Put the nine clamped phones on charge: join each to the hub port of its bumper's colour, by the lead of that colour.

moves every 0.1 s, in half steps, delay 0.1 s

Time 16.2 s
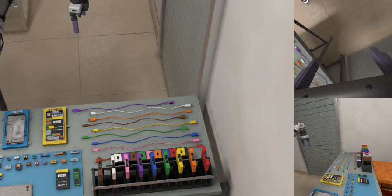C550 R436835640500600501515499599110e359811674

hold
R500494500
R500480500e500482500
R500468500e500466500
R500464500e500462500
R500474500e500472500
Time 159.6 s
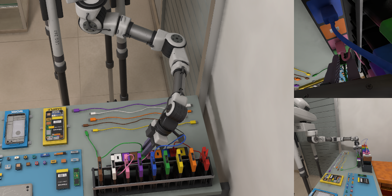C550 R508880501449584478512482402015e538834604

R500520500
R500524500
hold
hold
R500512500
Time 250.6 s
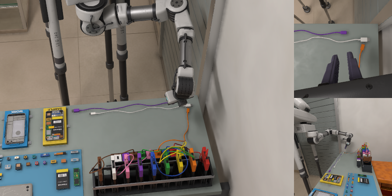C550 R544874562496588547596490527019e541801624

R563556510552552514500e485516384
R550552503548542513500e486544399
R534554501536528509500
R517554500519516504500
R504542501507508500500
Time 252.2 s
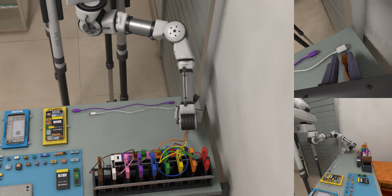C550 R559896571512561578599500485019e539813600

R500520507
R499512502
R499514502500500500481
R499514502499500502500
hold
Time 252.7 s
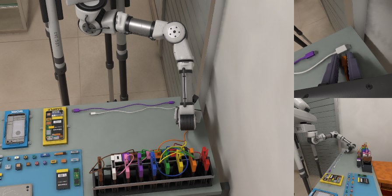C550 R559899572513561578599499485019e539814600

hold
hold
hold
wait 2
R494486501494498501500
R494458498490494497500
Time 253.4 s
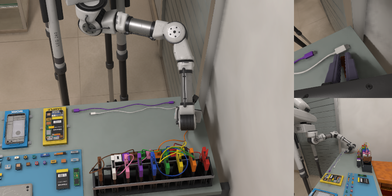C550 R559899572513561578599499484011e539814600

R494432488475484483500
R488424476460472470500e500424560
R484424468448462463500e495420566
R482428461445456461500e489422572
R478430456445452461500e489444567
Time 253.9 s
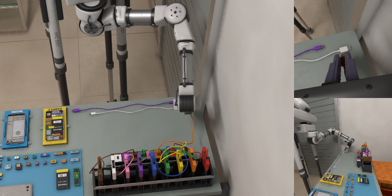C550 R556883568514579560597478506011e539797614

R476432449446450462500e495476564
R476436439449446461500e502506547
R475440431453444462500e501502516
R478446420458446463500e499496484
R484448412459448464500e502506461
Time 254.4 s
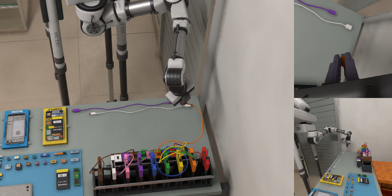C550 R549865553527593524568464563011e538791627

R491454406464450468500
R499460399466452472500
R506466392469456474500
R510472390475462476500e479496402
R514478388478468479500e471498395
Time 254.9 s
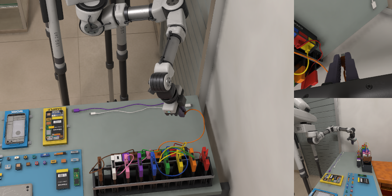C550 R547852526546588509522479595011e537791609

R517480385480472480500e467508395
R520486384483476482500e462518394
R520496387485480486500e455524393
R518508400487484488500e454528408
R515520421490488490500e460532424
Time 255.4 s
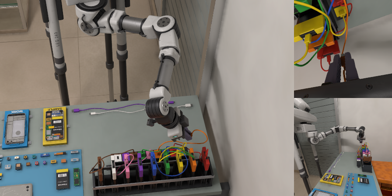C550 R551847495557582508494494600011e526794580

R509534454495494494500e477530455
R504542485
R503530500500500500500
hold
hold
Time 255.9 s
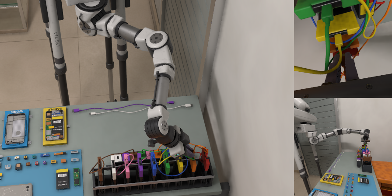C550 R553855484561579508488500599011e521801569

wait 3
R500502500
hold
R502502501
hold
hold
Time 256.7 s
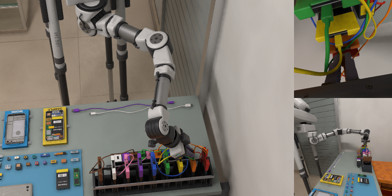C550 R553855484561579508487500599011e521801569

hold
R503500502498500499500
R506498505496500499500
R510496507
R511498508
R517502508
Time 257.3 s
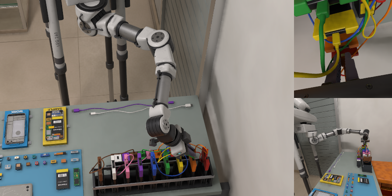C550 R554855485561579506487502599011e522801571

R522504504
R516510499
R505516496
R499514492
R497508488
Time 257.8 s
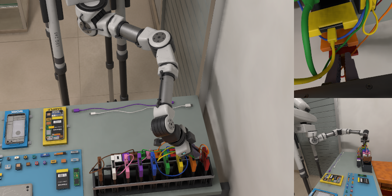C550 R558857486561579506487502599011e523802572

R490502490
R485500496
R481500498e497494498
R482500501e497490498
hold
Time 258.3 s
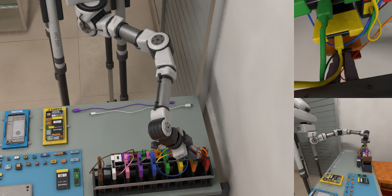C550 R555858484561579506487502599011e522803570

R496500502
R500500503
hold
hold
hold
